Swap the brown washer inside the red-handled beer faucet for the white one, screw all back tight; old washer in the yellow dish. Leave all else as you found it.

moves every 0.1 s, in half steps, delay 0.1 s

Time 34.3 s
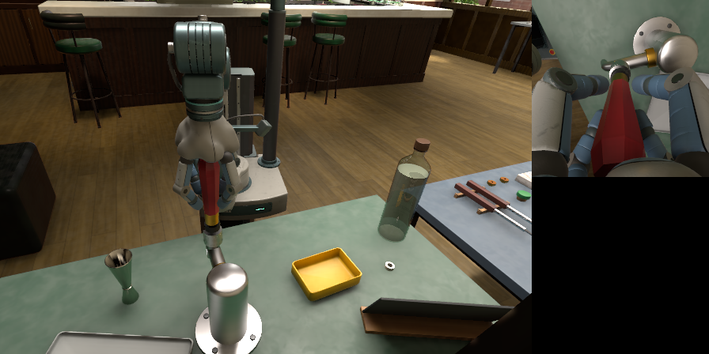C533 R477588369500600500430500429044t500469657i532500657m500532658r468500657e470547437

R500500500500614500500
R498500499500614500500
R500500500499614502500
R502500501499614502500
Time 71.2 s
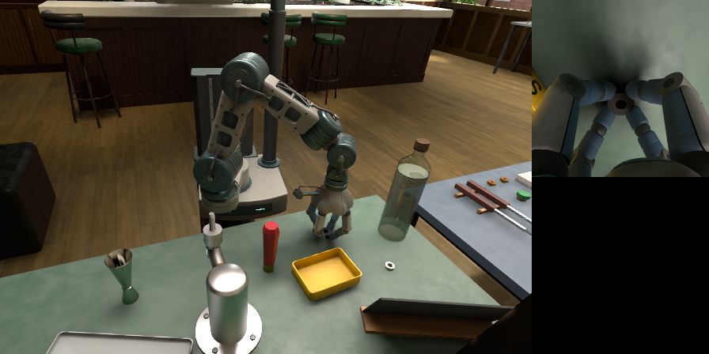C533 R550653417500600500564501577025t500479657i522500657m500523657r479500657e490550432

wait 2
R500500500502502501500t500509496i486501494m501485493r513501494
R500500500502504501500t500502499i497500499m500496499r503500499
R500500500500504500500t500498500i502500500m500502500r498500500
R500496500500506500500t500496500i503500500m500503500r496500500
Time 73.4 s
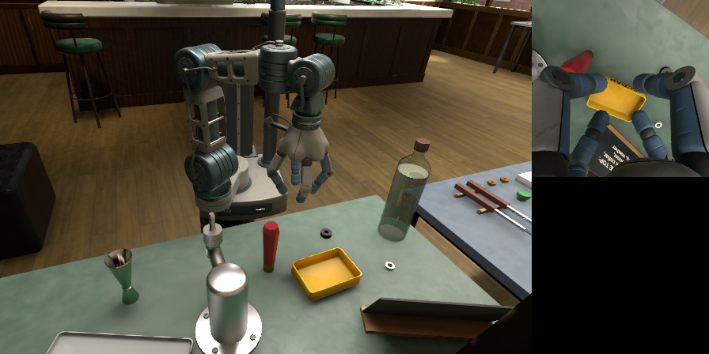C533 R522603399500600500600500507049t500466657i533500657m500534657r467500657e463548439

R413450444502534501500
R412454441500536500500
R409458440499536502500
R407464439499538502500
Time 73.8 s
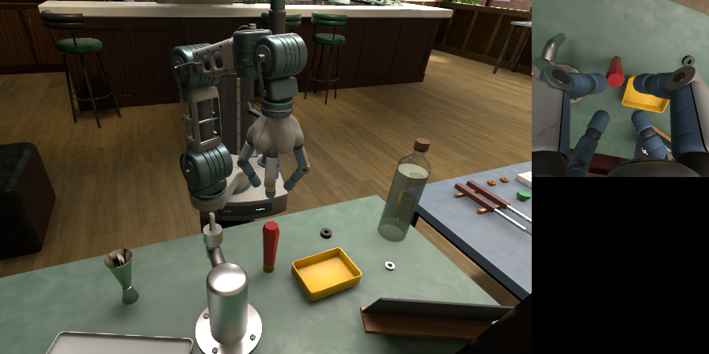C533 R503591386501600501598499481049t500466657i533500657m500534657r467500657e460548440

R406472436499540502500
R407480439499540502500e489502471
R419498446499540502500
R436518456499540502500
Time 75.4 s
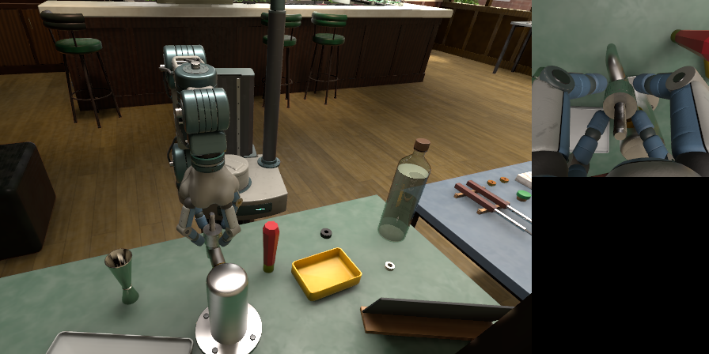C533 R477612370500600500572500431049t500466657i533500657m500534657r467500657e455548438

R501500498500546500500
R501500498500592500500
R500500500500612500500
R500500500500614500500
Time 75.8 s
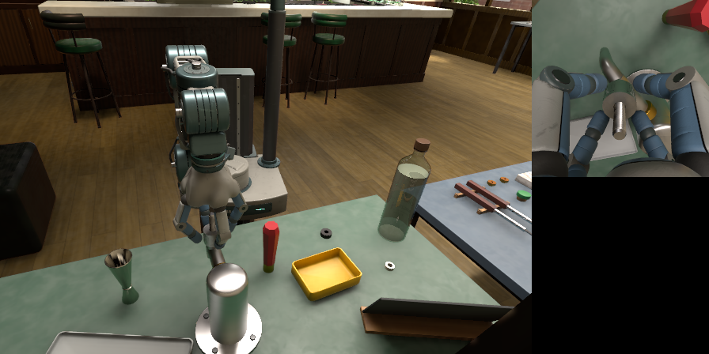C533 R477612369500600500538500407049t500466657i533500657m500534657r467500657e456548438

R500500500500614500500
R502500501500614500500
R502500501500614500500e511500505
R500500500500614500500
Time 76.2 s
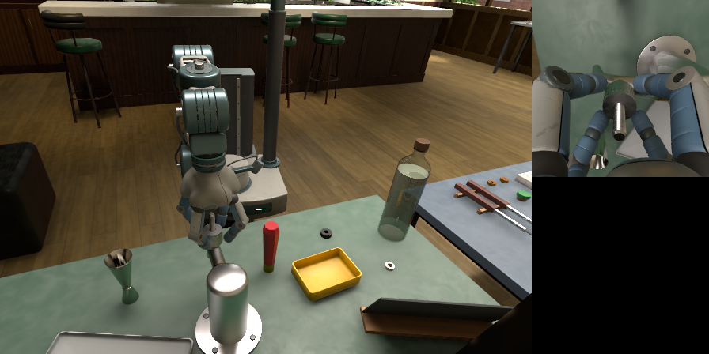C533 R477612370500600500457500409049t500466657i533500657m500534657r467500657e459548440

R498500499500614500500
R500500500500614500500
R500500500500614500500
R500500500500614500500
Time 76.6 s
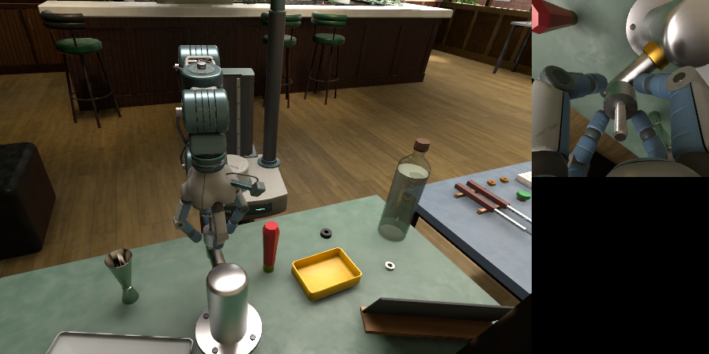C533 R477612370500600500405500470049t500466657i533500657m500534657r467500657e463548440

R500500500500614500500e517500506
R502500501500614500500
R500500500500614500500
R500500500499612502500t500505500i495500500m500495500r504500500
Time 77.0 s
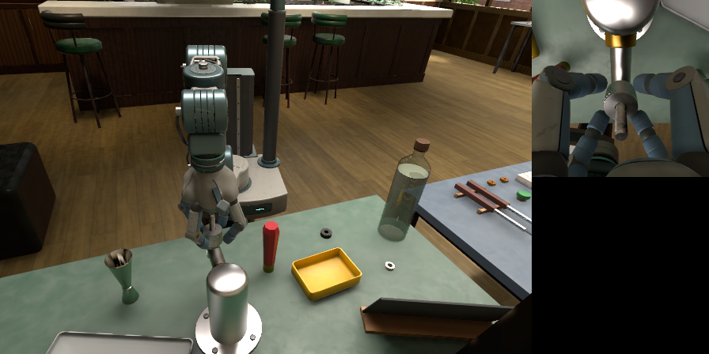C533 R477612370500600500413500550049t500466657i533500657m500534657r467500657e467548441

R500500500499612502500
R500500500500606500500t500505500i495500500m500495500e521500503
R500500500500568500500t500505500i495500500m500495500r504500500
R500500500500526500500t500505500i495500500m500495500r504500500
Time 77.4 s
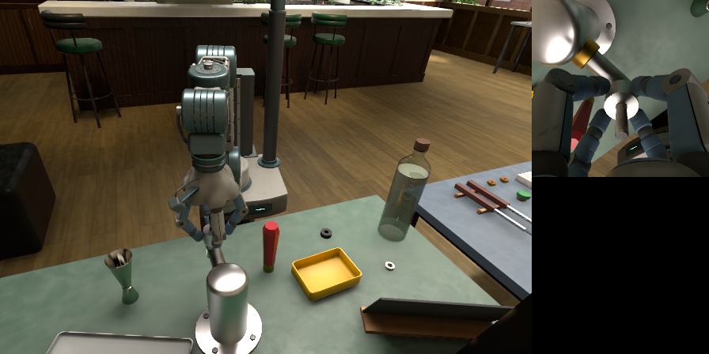C533 R477612369500600500472500596039t500471657i529500657m500529657r470500657e472548442

R502498501500500500500t500505500i495500500m500495500
R502500501500490500500t500499500i500500499m500500499r504500501
R500500500500478500500t500501499i498500499m500498499r499500500
R500500500500462500500t500513495i481500492m500481492r516500493
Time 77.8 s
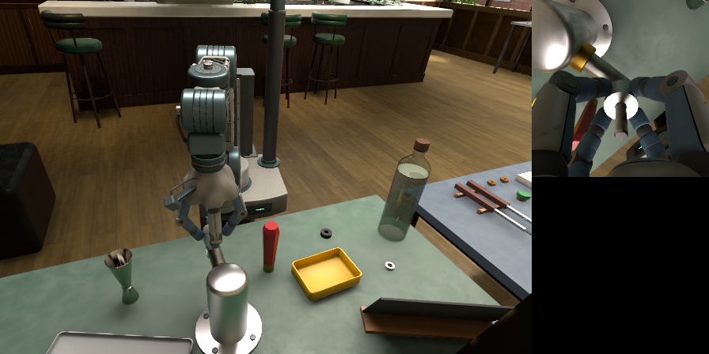C533 R477612370500600500473500596036t500473658i528500658m500528658r473500658e473548442

R500500500500432500500t500523488i466500481m500466481r530500482
R500500500500406500500t500523488i466500481r531500482
R500498500500392500500t500524487i464500478m500464478r533500480
R500498500500388500500t500526485i460500474m500460474r537500476e470500498
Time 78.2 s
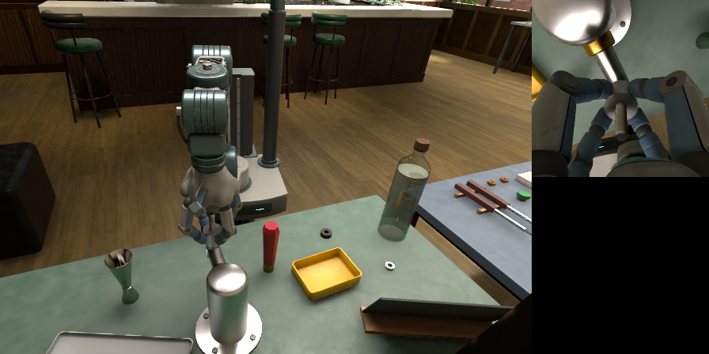C533 R477612370500600500427500569031t500476657i526500657m500526657r475500656e470548441

R500498500500388500500t500529483i457500470m500457470r540500472
R500498500500388500500
R500498500501388498500
R501498498501388498500
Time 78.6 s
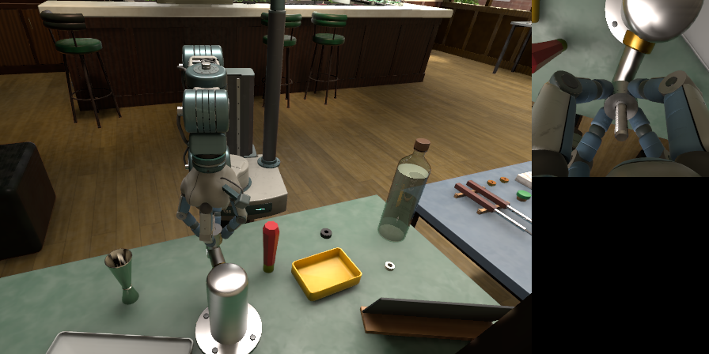C533 R477612370499600500400499495031t500476656i525500657m500526657r475500656e465548441

R501498498500388500500
R501498498500388500500
R501498498501388498500
R501498498501388498500
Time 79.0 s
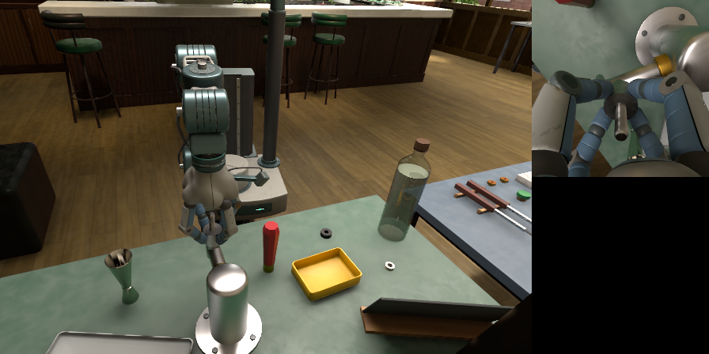C533 R477612370500600500435500424031t500476657i525500657m500525657r475500656e461548440

R501498498500388500500
R501498498500388500500
R501498498500388500500
R503498499500388500500
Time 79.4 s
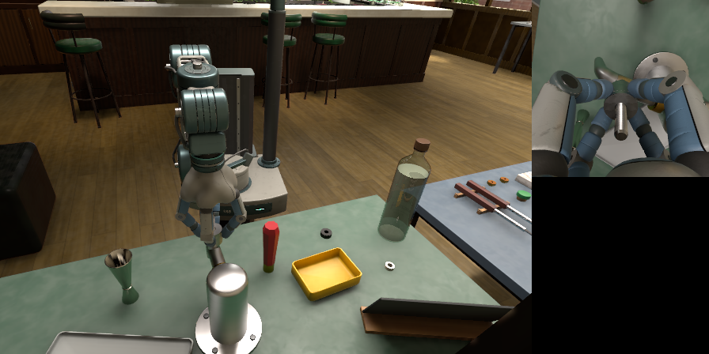C533 R477612370500600500510500401031t500476657i525500657m500525657r475500656e458548439

R503498499500388500500e483500490
R503498499500388500500
R503498499500388500500
R503498499500388500500
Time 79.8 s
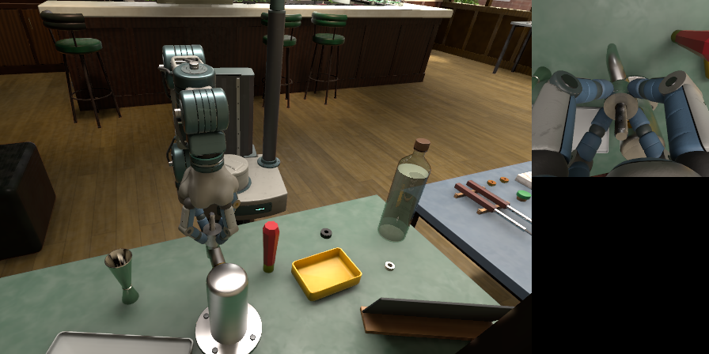C533 R477612370501600500579500439031t500476657i525500657m500525657r475500656e454548438

R503498499500388500500
R503498499500388500500
R503498499500388500500
R503498499500388500500
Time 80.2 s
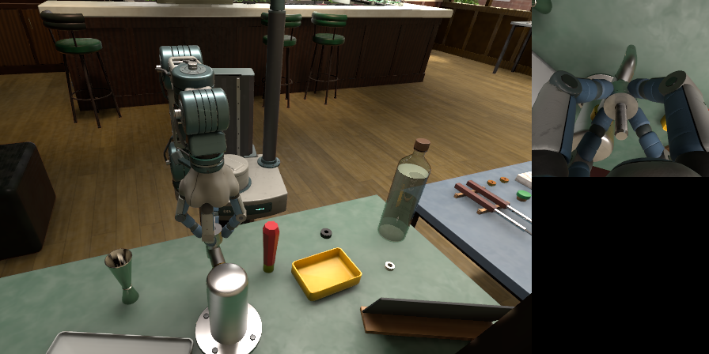C533 R477612369500600501599500515031t500476657i525500657m500525657r475500656e453548437

R502498501499388502500
R502498501497388501500
R502498501498388499500
R502498501500388500500t500522489i466500480m500466480r532500481
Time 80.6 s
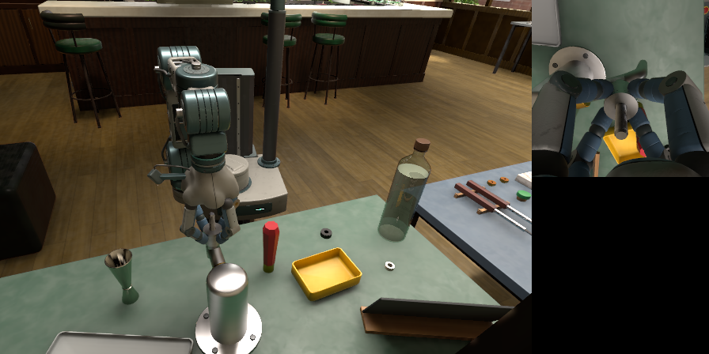C533 R477612369500600500557500582031t500476657i525500657m500525657r475500656e452548437

R502498501500388500500t500508497i488500495m500487495r512500495
R502498501500396500500t500499500i501500500m500501500r499500500
R502498501500434500500t500497500i503500500m500503500r497500500
R500500500500474500500t500495500i504500500m500505500r495500500
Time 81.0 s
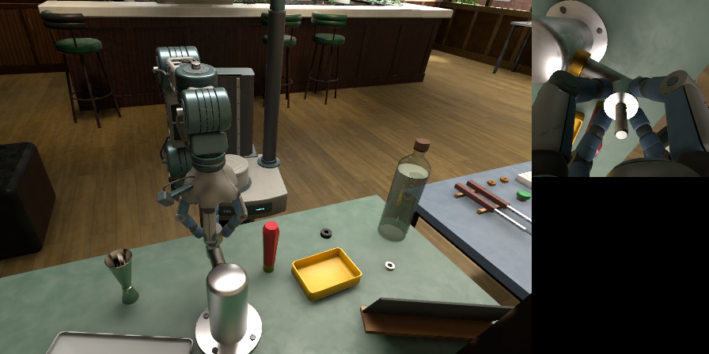C533 R477612369500600500485500599034t500474657i527500658m500527658r474500657e451548437

R500500500t500493500i507500499m500507499r492500500
Rt500494500i507500499r494500500
Ri504500500m500503500r496500501
R500500500500526500500i501500500
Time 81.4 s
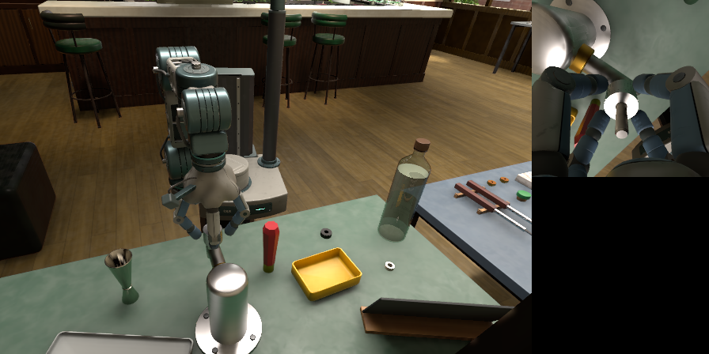C533 R477612369500600500480500598048t500467657i534500657m500534657r467500657e451548436

R500500500500570500500
R500500500500602500500
R500500500500614500500
R500500500500616500500e500500500
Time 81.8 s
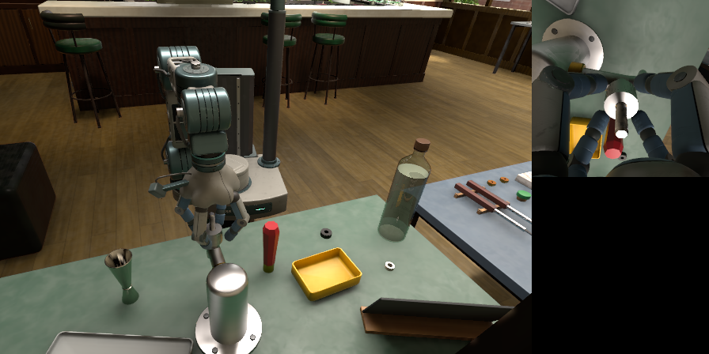C533 R477612369500600500532500595049t500466657i534500657m500534657r466500658e452548437

R500500500500614500500
R500500500500614500500
R500500500500616500500
R502500501500616500500
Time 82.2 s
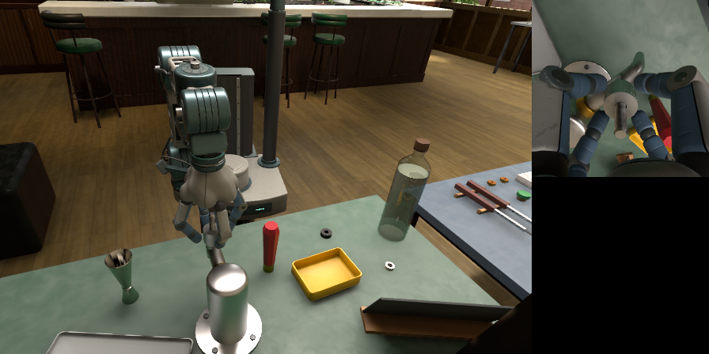C533 R477612369500600500592500540049t500466657i534500657m500534657r466500658e452548437

R500500500500614500500
R500498500500614500500
R500500500500616500500
R500500500500616500500
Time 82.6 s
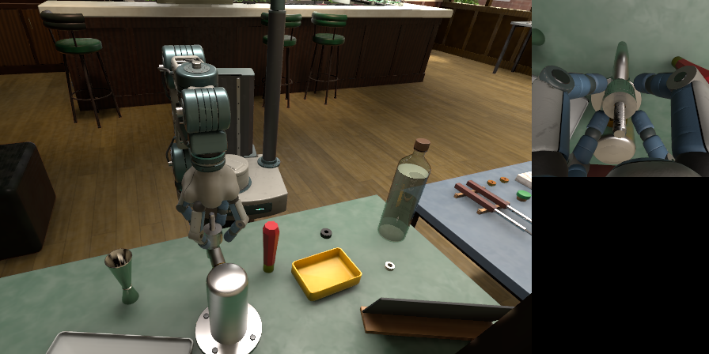C533 R477612370500600500591500459049t500466657i534500657m500534657r466500658e454548438

R500500500500614500500e504500500
R500500500500614500500
R500500500501614498500
R500500500501614498500
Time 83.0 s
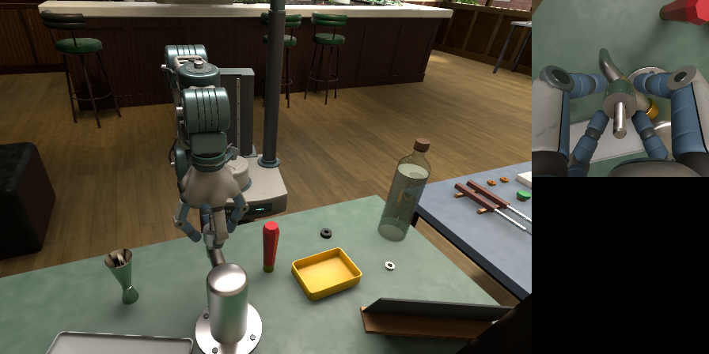C533 R477612370500600500531500405049t500466657i534500657m500534657r466500658e456548438

R500500500500616500500
R500500500500616500500
R500500500500614500500
R500500500500614500500
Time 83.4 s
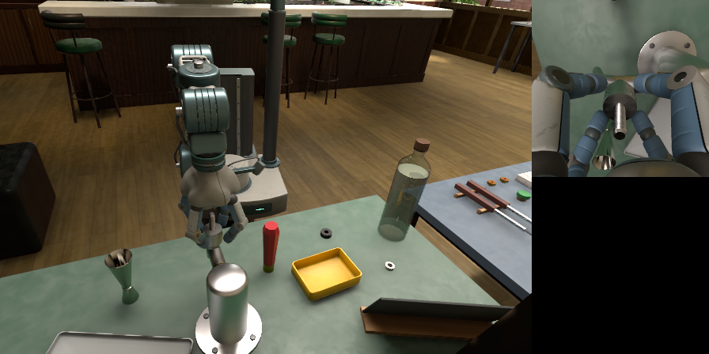C533 R477612370500600500450500413049t500466657i534500657m500534657r466500658e459547439

R500500500500616500500
R500498500500616500500e514500502
R500500500500614500500
R500500500500614500500
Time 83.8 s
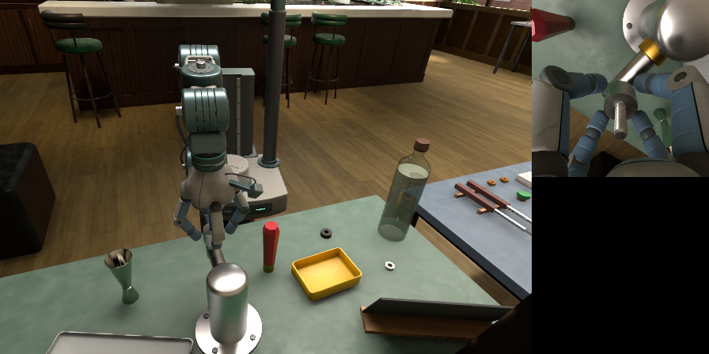C533 R477612370500600500402500479049t500466657i534500657m500534657r466500658e463548440

R500500500500614500500
R500500500500614500500
R500500500500616500500
R500500500500616500500t500504500i496500500m500495500r506500500e521500503
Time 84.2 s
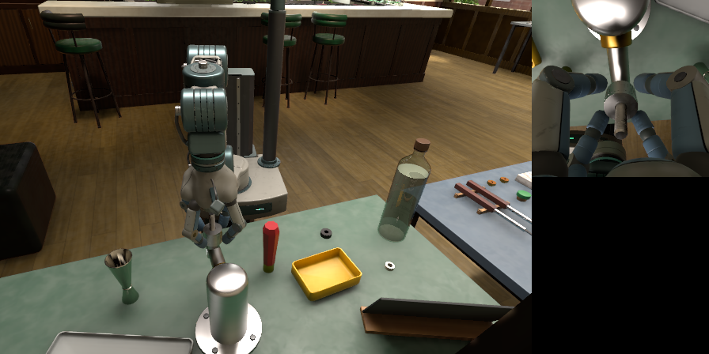C533 R477612369500600500418500558049t500466657i534500657m500534657r466500658e467548441

R500500500500614500500
R500500500500588500500t500504500i496500500m500495500e528500501
Rt500504500i496500500m500495500r506500500
R502498501501480503500t500504500i496500500m500495500r506500500
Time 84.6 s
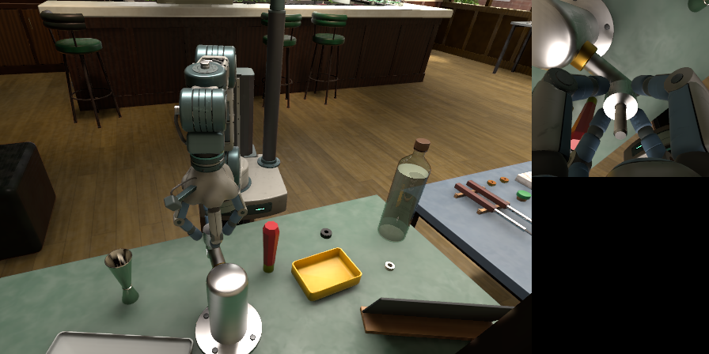C533 R477612369500600500475500597040t500470657i531500657m500529657r472500658e473548442

R498498499499428502500t500504500i499500500m500498500r506500500
R498500499500396500500t500504500i501500500m500500499r501500499
R498500499500386500500t500504498i492500497m500491496r509500496
R498500499500384500500t500508496i484500493m500482492r517500492
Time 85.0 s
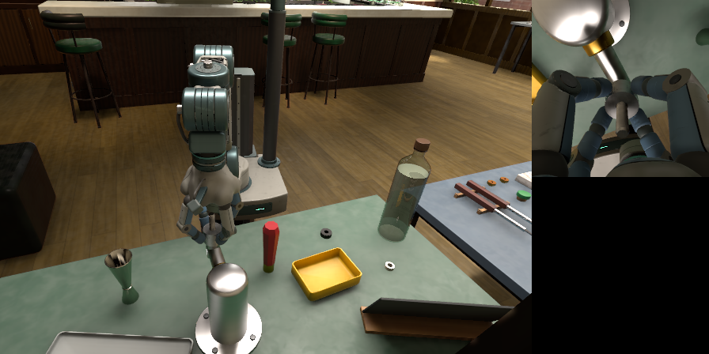C533 R477612370500600500430500571036t500474658i530500658m500529658r474500658e471548441

R498500499500384500500t500512494i478500490m500475489r523500488
R499498497500384500500i480500491m500477489
R499498497500384500500r522500489
R500498496500384500500m500478490
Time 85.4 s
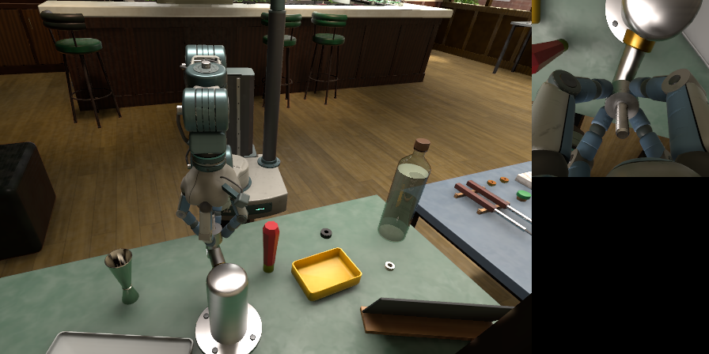C533 R477612370499600500400499496033t500475656i528500657m500526657r476500657e466548441

R500498496501384498500
R502498496499384497500
R502498496498384499500
R502498496500384500500
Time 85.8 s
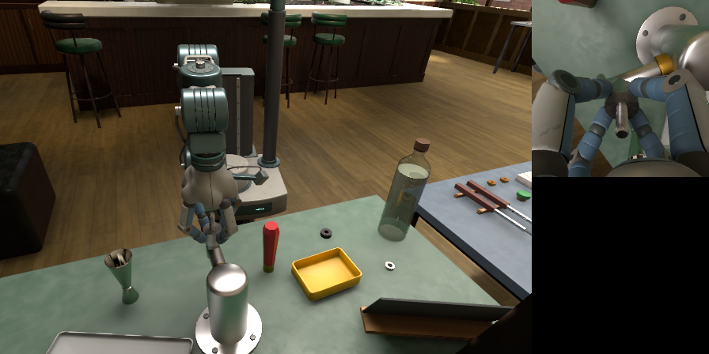C533 R477612370500600500435500424033t500475656i528500657m500526657r476500657e462547440

R503498497500384500500
R503498497500382500500
R503498497500382500500e478500490
R505498498500384500500
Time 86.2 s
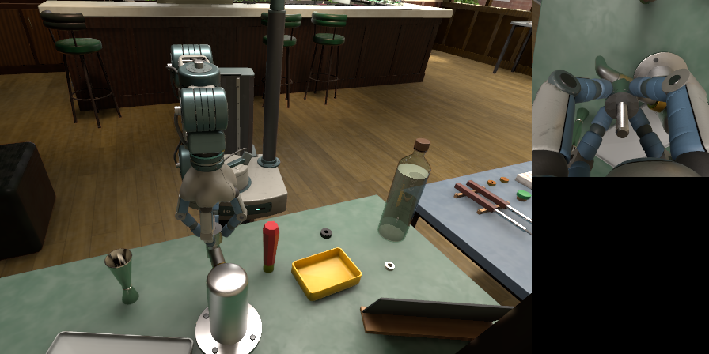C533 R477612370500600500513500401033t500475656i527500657m500526657r476500657e459547440

R505498498501384498500
R504498500500384500500
R504498500500382500500
R504498500500382500500
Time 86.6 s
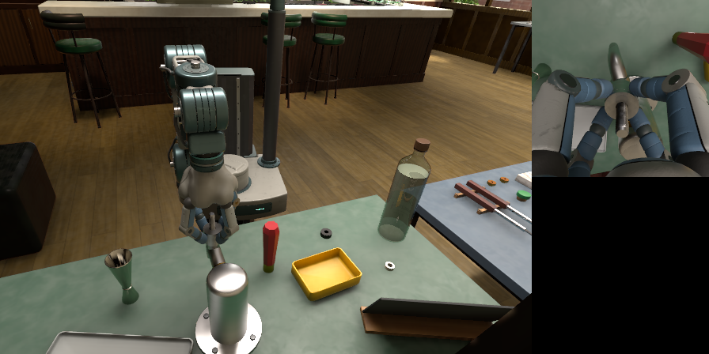C533 R477612369500600500582500442033t500475656i528500657m500526657r476500657e455547438

R504498502500384500500
R504498502500384500500
R504498502500384500500i480501491m499478489r522501489
R503498503500384500500i480501491m499478489r522501489
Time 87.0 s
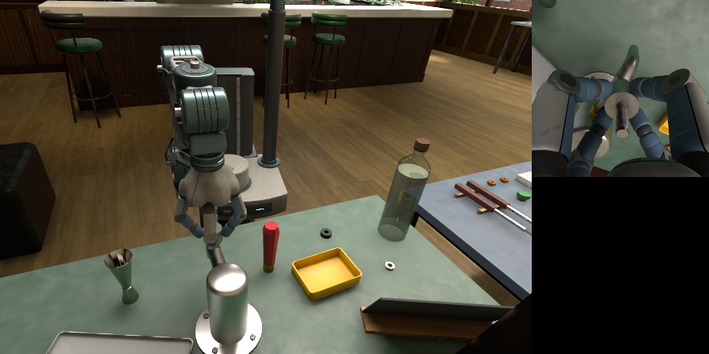C533 R477612369500600500598500521033t500475656i528500657m500526657r476500657e453548437

R503498503500384500500i480501491m499478489r521501489
R501498503500384500500i480501491m499478489r521501489
R501498503500384500500i480501491m499478489r521501489
R501498503500384500500t500506497i490501496m499488495r511501495
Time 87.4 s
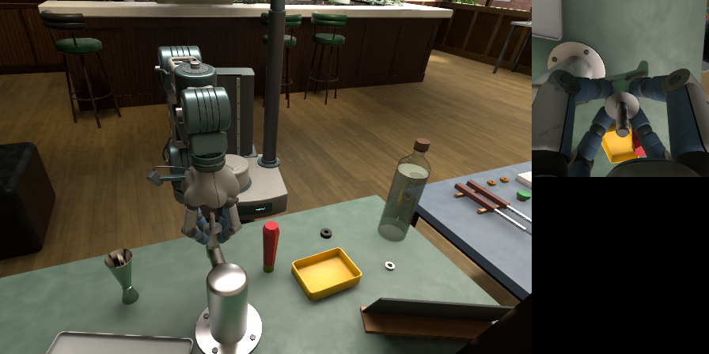C533 R477612369500600500550500586032t500475656i528500657m500526657r476500657e452548437

R499498502500384500500t500499500i499500500m500499500r500500501
R499498502500410500500t500498500i502500500m500502500r498500500
R499498502498454499500t500496500i504500500m500504500r496500500
Rt500494500i506500499m500506499r492500499
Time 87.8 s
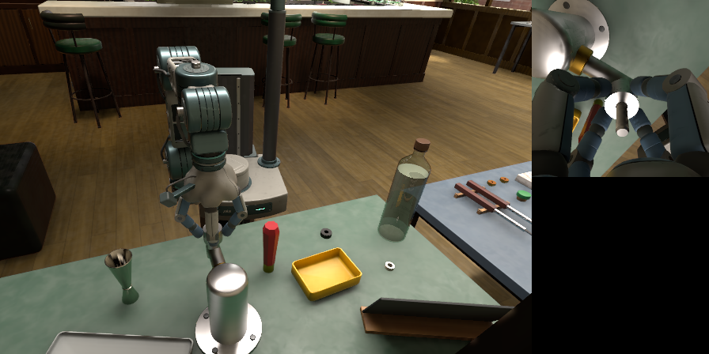C533 R477611370500600500482500598037t500473657i530500657m500528658r474500658e451548436

R500500500500498500500t500494500i506500500m500506499r492500499
Rt500496501i502500501m500504500r494500500
Ri500500501r498500500
R500500500500508500500
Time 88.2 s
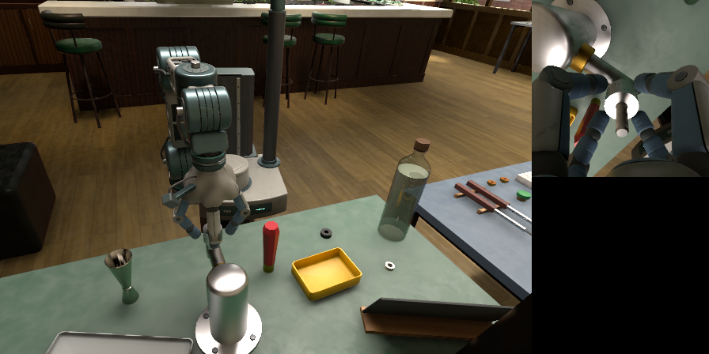C533 R477611369500600500480500598049t500467657i535500657m500534657r466500657e451548437

R500500500500546500500
R500500500500586500500
R500500500500606500500
R500500500500608500500
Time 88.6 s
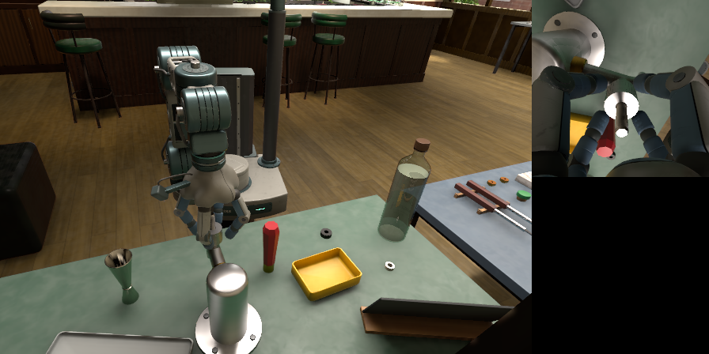C533 R477611369500600500520500598049t500466657i534500658m500534657r466500657e452548437

R500500500500610500500e500500500
R500500500500610500500
R497500501500610500500
R500500500500610500500
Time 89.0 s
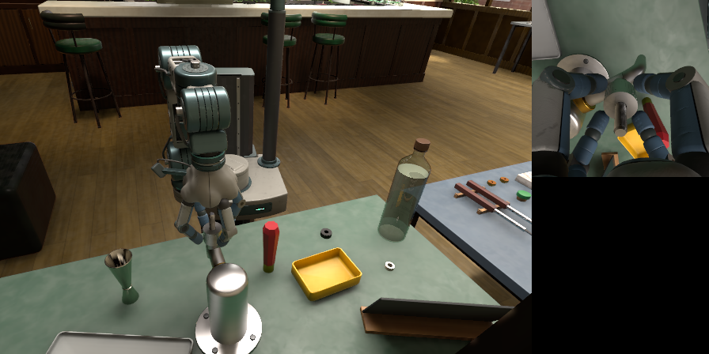C533 R477611370500600500584500554049t500466657i534500658m500534657r466500657e452548437

R502500501500610500500
R500498500500610500500
R500500500500610500500
R501500498500610500500
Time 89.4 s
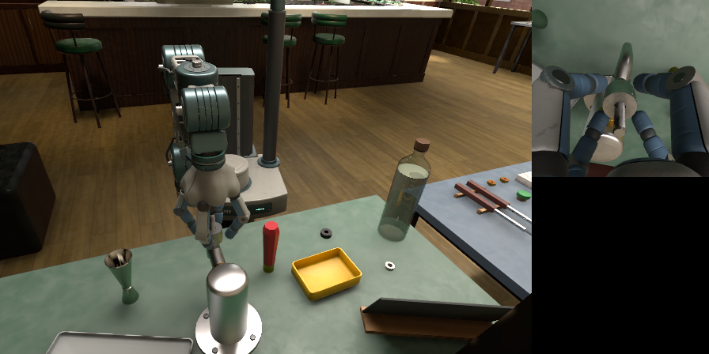C533 R477611370500600500597500477049t500466657i534500658m500534657r466500657e454548438

R500500500500610500500
R500500500501610498500
R500500500501610498500
R500500500500610500500e506500501
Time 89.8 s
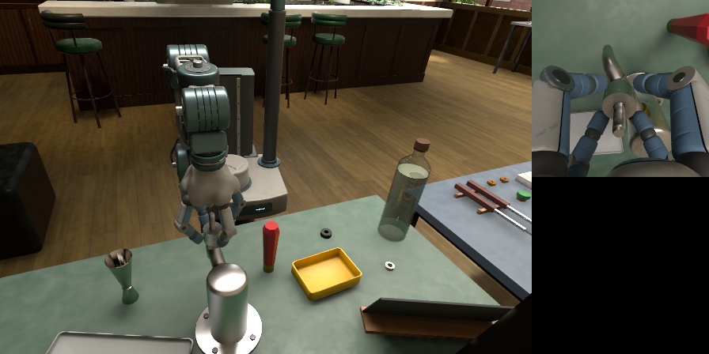C533 R477611369500600500552500414049t500466657i534500658m500534657r466500657e456547439

R500500500500610500500
R500500500500610500500
R500500500500610500500
R500500500500610500500
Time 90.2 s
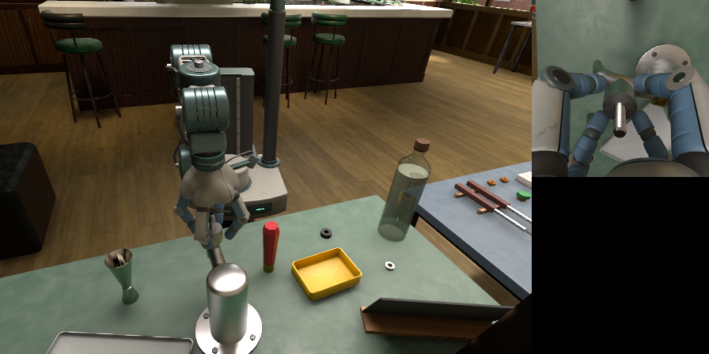C533 R477611370500600500475500403049t500466657i534500658m500534657r466500657e458547439

R500500500500610500500
R500500500500610500500
R500498500500610500500
R500498500500610500500
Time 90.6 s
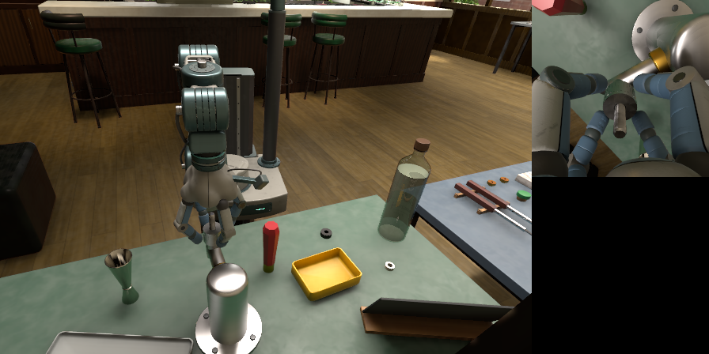C533 R477611369500600500413500451049t500466657i534500658m500534657r466500657e462547440

R500500500500610500500e516500503
R500500500500610500500
R500500500500610500500
R502500501500610500500t500505500i495500500m500495500r504500500
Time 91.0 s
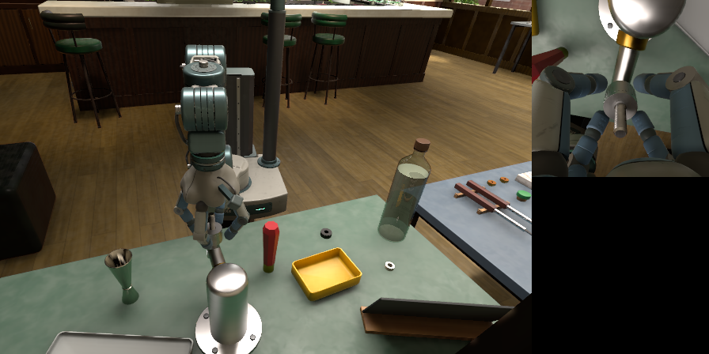C533 R477611369500600500404500528049t500466657i534500658m500534657r466500657e467547441

R502500501500608500500
R500500500500600500500t500505500i495500500r504500500
R500500500500562500500t500505500i495500500m500495500r504500500
R500500500499512502500t500505500i495500500m500495500r504500500
